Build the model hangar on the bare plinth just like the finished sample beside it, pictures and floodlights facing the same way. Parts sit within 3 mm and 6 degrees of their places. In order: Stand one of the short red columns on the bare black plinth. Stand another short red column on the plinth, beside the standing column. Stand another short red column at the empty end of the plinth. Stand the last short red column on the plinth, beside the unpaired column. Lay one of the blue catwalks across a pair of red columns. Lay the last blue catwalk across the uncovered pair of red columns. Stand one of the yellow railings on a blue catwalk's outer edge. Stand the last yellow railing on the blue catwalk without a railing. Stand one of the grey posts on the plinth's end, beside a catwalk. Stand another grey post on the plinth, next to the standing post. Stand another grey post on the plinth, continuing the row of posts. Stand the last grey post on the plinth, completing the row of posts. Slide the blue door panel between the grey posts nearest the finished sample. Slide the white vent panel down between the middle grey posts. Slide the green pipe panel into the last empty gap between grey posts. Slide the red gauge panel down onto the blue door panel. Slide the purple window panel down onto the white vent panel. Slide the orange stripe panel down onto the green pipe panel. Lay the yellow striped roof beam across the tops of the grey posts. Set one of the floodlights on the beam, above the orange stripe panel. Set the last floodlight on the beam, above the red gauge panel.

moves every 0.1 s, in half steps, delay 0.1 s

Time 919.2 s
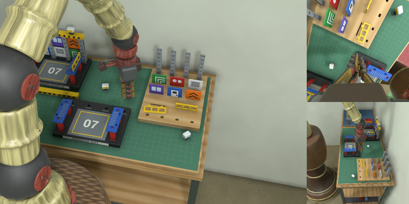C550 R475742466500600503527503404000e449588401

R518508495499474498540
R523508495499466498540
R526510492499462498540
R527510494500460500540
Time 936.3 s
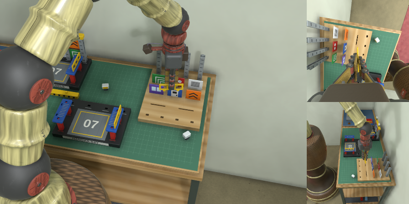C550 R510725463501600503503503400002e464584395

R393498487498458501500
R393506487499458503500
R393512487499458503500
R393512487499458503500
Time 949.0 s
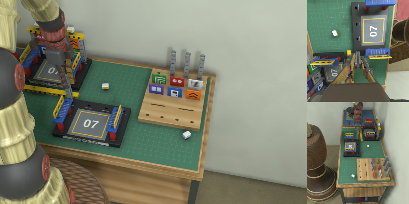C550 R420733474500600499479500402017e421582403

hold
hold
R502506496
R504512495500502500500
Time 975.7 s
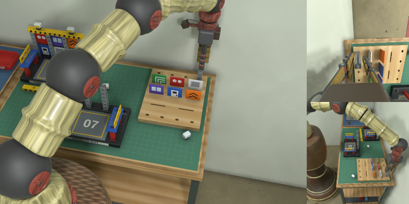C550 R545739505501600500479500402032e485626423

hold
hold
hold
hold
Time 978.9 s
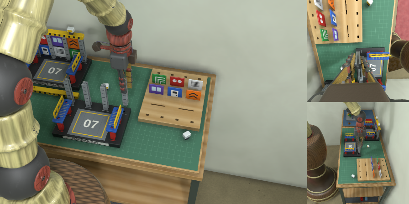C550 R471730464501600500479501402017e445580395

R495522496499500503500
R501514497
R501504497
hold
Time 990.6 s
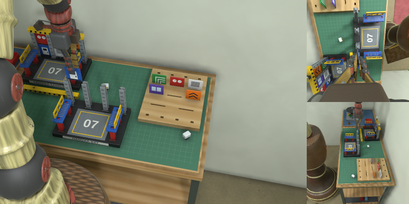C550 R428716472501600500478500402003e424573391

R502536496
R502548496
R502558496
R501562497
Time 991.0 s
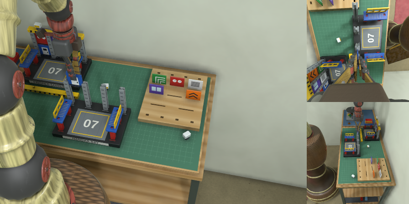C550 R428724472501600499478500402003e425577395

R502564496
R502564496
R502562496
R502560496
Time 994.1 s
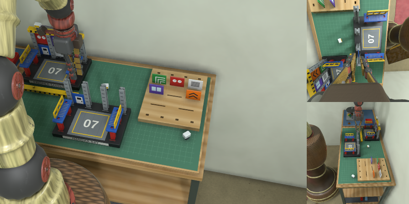C550 R430718472501600500479500402015e425575393

R612502517
R619520520
R618528518
R616528519
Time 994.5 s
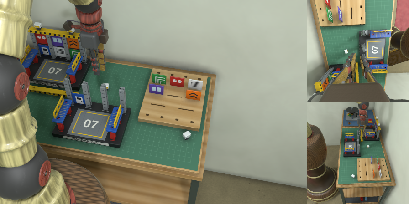C550 R452719477500600500478500402016e434577395

R615528518
R616528516
R616530516
R618530518
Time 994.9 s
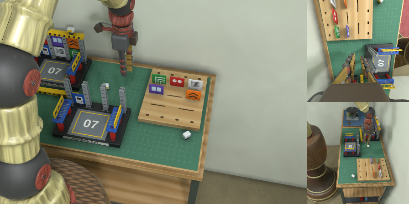C550 R475724481500600500478500402018e445583402

R616530519
R616530519
R615530517
R615530517
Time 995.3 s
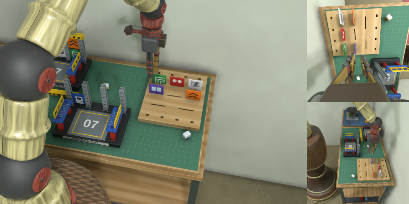C550 R499730485500600500478500402018e458591408

R613530519
R613528519
R613528519
R608528517
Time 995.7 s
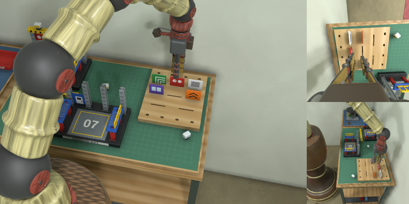C550 R522736489500600500478499402018e471603413

R585530513
R559528509501498497500
R527522504
R508512502
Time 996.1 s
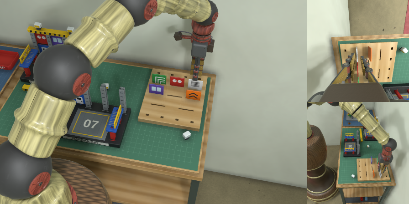C550 R538742491500600499479499402018e482615417

R499506498
hold
hold
hold
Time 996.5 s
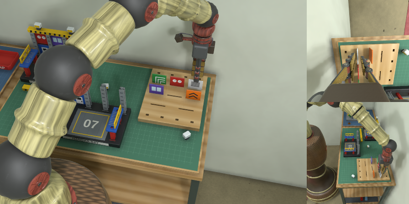C550 R539744492501600500479500402018e482616417

R497498499
R497506499
R497522499
R496536498
R498540497
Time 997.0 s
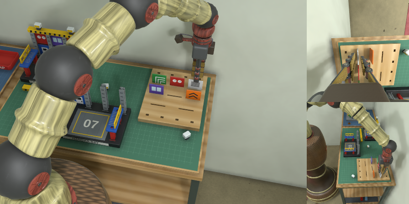C550 R539745492501600500479500402018e483618418

R498530497
hold
hold
hold
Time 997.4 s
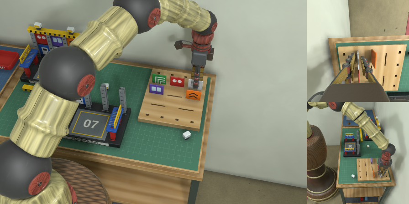C550 R539752492501600499479500402018e484622419

R498498497500502500482
R498500497
hold
hold
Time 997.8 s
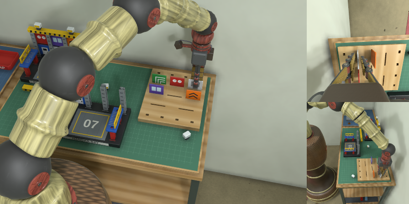C550 R539752492501600499478500402018e484622419

hold
hold
hold
hold
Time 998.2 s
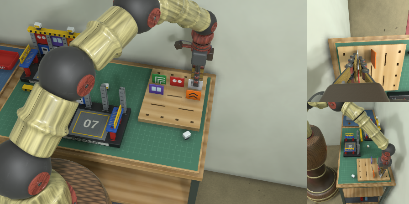C550 R539752492501600500478500402004e484622419

hold
hold
hold
hold
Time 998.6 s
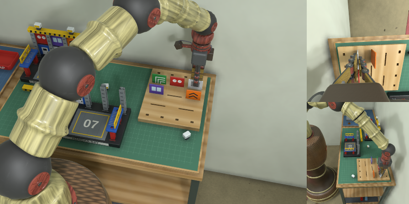C550 R539752492501600499478500402003e484622419

R496480498
R496460498
R491432497
R481418493
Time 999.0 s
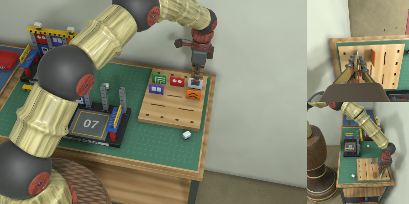C550 R539749492501600500478500402003e483619418

R459408489
R437414482
R415432477
R401450474
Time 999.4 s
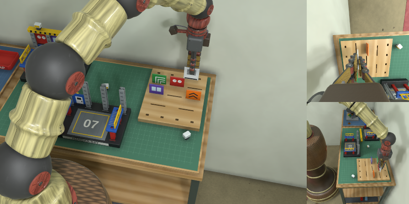C550 R532732490501600500478500402003e476606413

R392466471
R390470472
R389474470
R390472472
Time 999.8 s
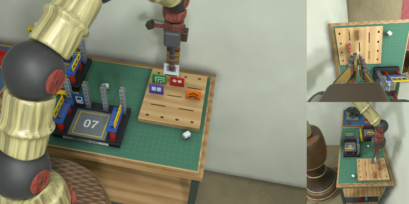C550 R511724485501600500478500402003e464593407

R389472470
R389472470
R391474469
R392472471
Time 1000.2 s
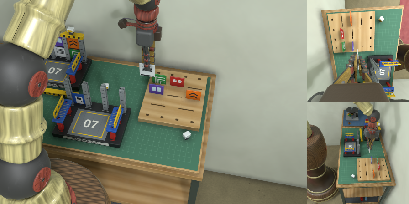C550 R489718479502600500478500402003e451583400

R392472471
R390474472
R390474472
R393474473499498503500
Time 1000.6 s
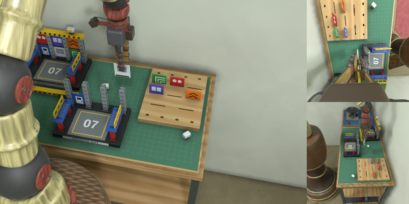C550 R468713474502600500478500402003e440576392

R403482473
R420496476e477502523
R448512484
R476522492
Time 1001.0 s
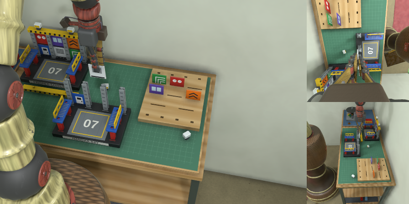C550 R448710469501600500479500402003e432571386

R495524496
R501512497
R502502496
hold
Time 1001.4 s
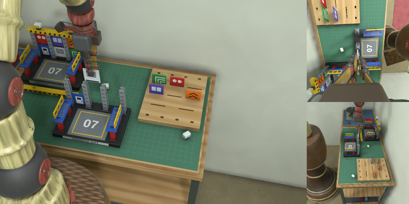C550 R445714469500600499479500402003e431572388

R501498497
hold
hold
hold
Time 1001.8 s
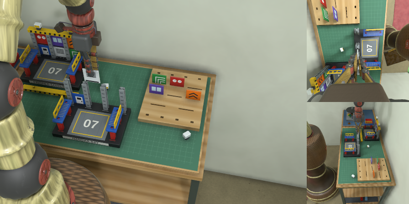C550 R444714468500600500479500402003e431572388

R505506497
R507512496
R507518496
R502520496502500499500
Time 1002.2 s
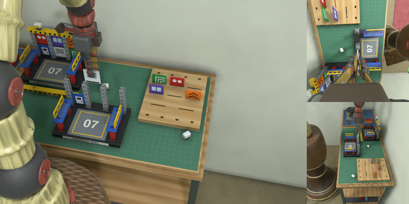C550 R445715468500600500479500402003e431573389

R501532494
R499542496
R502554496
R502560499
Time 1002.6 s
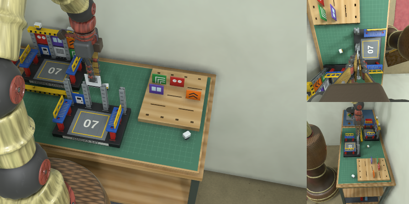C550 R445722468501600500479500402003e432575392

R502566496
R502566496
R502564496
R502562496
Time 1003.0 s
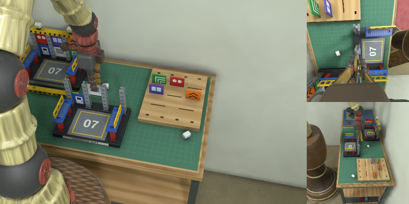C550 R445735468501600500479500402003e433582400

R502552496
R501542494
R501530497
R501522497
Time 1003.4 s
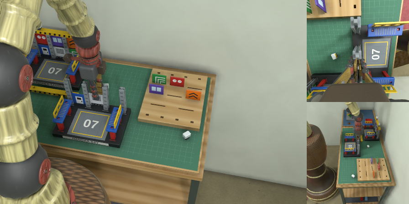C550 R445746468501600500479500402003e434588407

hold
R502502496
hold
hold
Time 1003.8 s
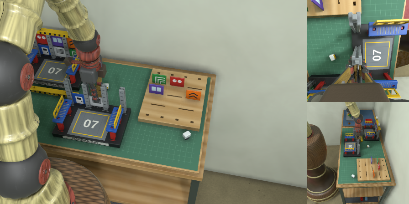C550 R445749468501600500479500402003e435590409

R502500496499500498510
R502500496499502498509
hold
R502500496500500500500
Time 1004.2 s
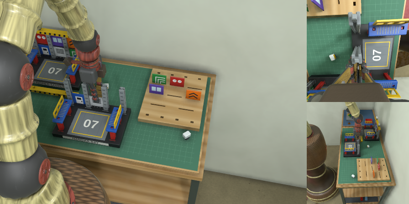C550 R445749468501600500479501402003e434590409

hold
hold
hold
hold
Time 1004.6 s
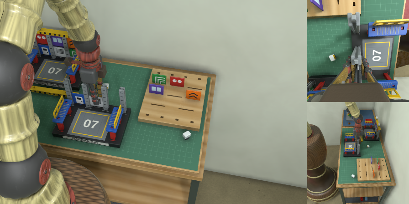C550 R445749468501600500479500402015e435590409

hold
hold
R502482499
R502462499
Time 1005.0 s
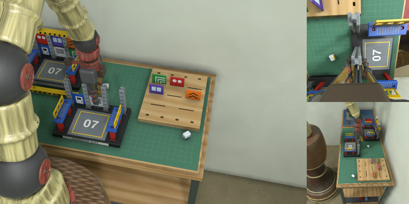C550 R445749468501600500479500402015e434590409

R502446499
R502444496
R501444497
R501446497
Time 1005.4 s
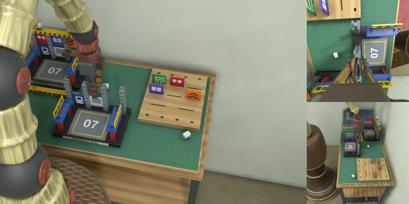C550 R445738468501600501479501402015e434584403

R500444500
R502442499
R502440499
R507440500
